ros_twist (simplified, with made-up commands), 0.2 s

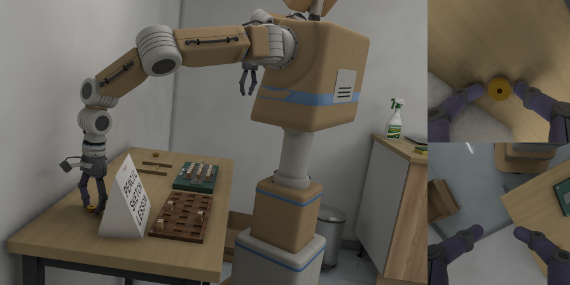R 351 -204 309, 0 0 -100, 0 100 0, 36, tips 0 -27 146, 0 26 147. L 309 595 17, 0 0 -100, 100 -8 0, 36, tips 0 26 146, 0 -26 146. Base. Camera -463 1154 443, 56 -79 -23, -80 -59 11

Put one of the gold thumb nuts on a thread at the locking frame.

right_twist: {linear: {x: -0.001, y: -0.002, z: 0.000}, angular: {x: 0.00, y: 0.00, z: 0.00}}
right_gripper: {position: 0.037}
right_thumb: {thumb_x: 0.000, thumb_y: 0.000, thumb_z: 0.000}
right_index: {index_x: 0.000, index_y: 0.000, index_z: 0.000}
left_twist: {linear: {x: 0.001, y: 0.001, z: -0.003}, angular: {x: -0.01, y: 0.01, z: 0.07}}
left_gripper: {position: 0.027}
left_thumb: {thumb_x: 0.000, thumb_y: -0.026, thumb_z: 0.000}
left_index: {index_x: 0.000, index_y: 0.027, index_z: -0.004}
cmd_vel: {linear: {x: 0.000, y: 0.000}, angular: {z: 0.00}}
